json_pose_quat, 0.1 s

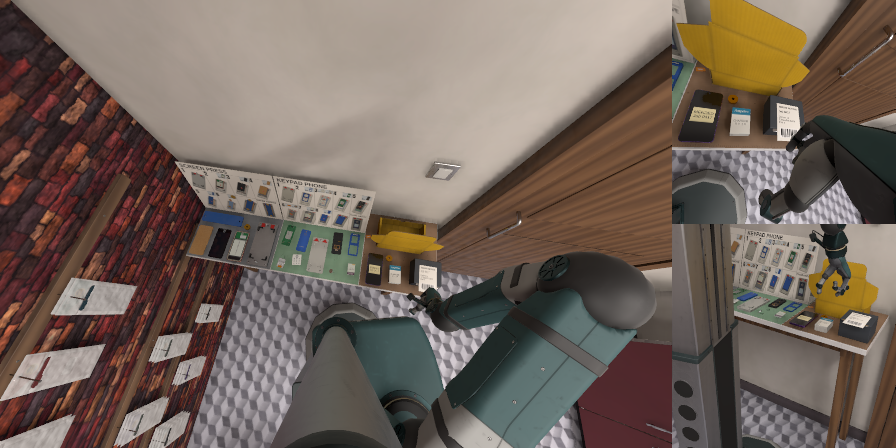R 246 233 193, -31 -18 -93, 73 58 -35, 39, tips 16 7 121, 16 79 110, 6 44 75. Base. Head 85 69. Camera -55 228 1077, 3 36 -93, 100 -8 0
{"arm": {"position": [0.246, 0.233, 0.193], "rotation": [0.102, -0.430, -0.884, 0.151], "gripper": 0.039, "thumb": [0.016, 0.007, 0.121], "index": [0.016, 0.079, 0.110], "middle": [0.006, 0.044, 0.075]}, "base": [0.000, 0.000, 0.000], "head": [1.488, 1.200]}

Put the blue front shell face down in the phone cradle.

{"arm": {"position": [0.218, 0.273, 0.183], "rotation": [0.097, -0.367, -0.908, 0.178], "gripper": 0.026, "thumb": [0.017, 0.020, 0.116], "index": [0.017, 0.073, 0.108], "middle": [0.006, 0.044, 0.073]}, "head": [1.486, 1.200]}
